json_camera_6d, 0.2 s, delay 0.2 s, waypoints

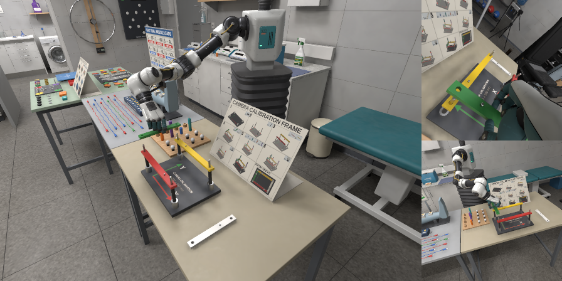R -217 -36 992, 4 85 53, 61 40 -68, 10, tips 17 28 107, 18 63 108, 7 44 63, -10 41 58, -21 38 54. Base. Camera 1466, -4 -86 -52
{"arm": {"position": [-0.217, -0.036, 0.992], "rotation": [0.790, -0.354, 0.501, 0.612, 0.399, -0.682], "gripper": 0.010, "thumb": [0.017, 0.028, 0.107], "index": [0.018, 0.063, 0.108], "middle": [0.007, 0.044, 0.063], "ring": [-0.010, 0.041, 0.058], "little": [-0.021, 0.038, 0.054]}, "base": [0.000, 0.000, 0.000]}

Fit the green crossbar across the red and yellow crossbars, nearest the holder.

{"arm": {"position": [-0.219, -0.017, 0.998], "rotation": [0.811, -0.335, 0.480, 0.584, 0.414, -0.698], "gripper": 0.000, "thumb": [0.018, 0.040, 0.101], "index": [0.020, 0.051, 0.102], "middle": [0.007, 0.044, 0.063], "ring": [-0.010, 0.041, 0.057], "little": [-0.020, 0.038, 0.054]}, "base": [0.001, 0.000, -0.001]}
